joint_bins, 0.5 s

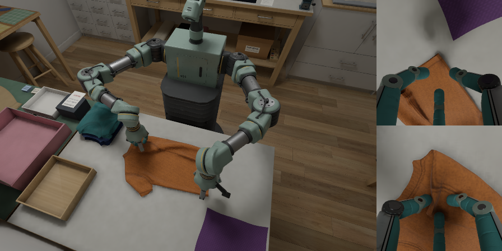R joints 93 34 -93 104 126 -107 4, 490 -144 31, 0 0 -100, -17 98 0, 28, tips 0 -22 147, 19 11 147, -19 11 147. L joints 103 27 -104 66 -110 106 4, 618 212 85, 0 0 -100, 100 0 0, 37, tips 0 27 147, 23 -13 147, -23 -13 147. Torso joints 257. Base. Camera 886 226 863, -56 -17 -81, -29 96 0

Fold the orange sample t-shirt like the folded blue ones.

131 128 128 128 131 127 128 61 128 126 128 130 130 128 126 130 128 128 128 128 128 128 128 128 67 128 128 128 128 128 128 128 128 128 128 128 128 128
